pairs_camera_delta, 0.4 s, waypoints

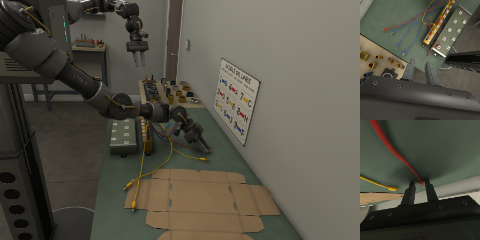R 119 132 1068, 61 78 15, 30 -40 87, 26. L -220 -308 1285, 14 98 10, -85 17 -50, 27. Base. Camera 1496, 9 -89 -44

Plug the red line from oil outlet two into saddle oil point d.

R: position x=+0 y=+1 z=+0 grip=-26 | L: position x=+0 y=+0 z=+0 | base forward=+0 left=+0 turn_left=+0.0
